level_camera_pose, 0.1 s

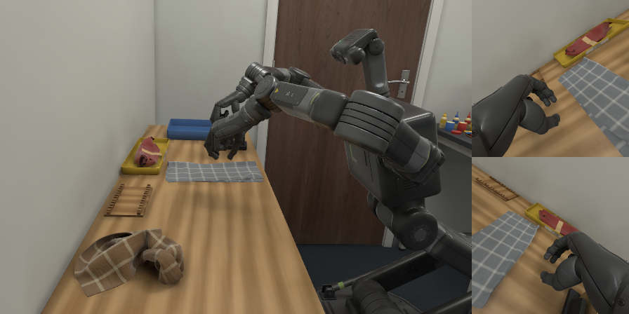R -19 322 1267, -3 98 -22, -98 -7 -20, 23, tips 15 28 124, 24 65 125, 6 66 125, -10 40 66, -22 39 59. L -16 322 985, -6 98 21, 100 7 -4, 22, tips 15 -28 124, 24 -65 125, 6 -66 125, -10 -40 66, -21 -39 59. Base. Camera 1231, 2 32 95, 100 -6 0
R495581567497598478402493480023t500500500i500500500m500500500r500500500l500500500 L496581496494598521600507496022t500500500i500500500m500500500r500500500l500500500 B500500500

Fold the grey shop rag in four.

Rl501500500 L496581496494598521600507496023t500501500i500498500m500499500
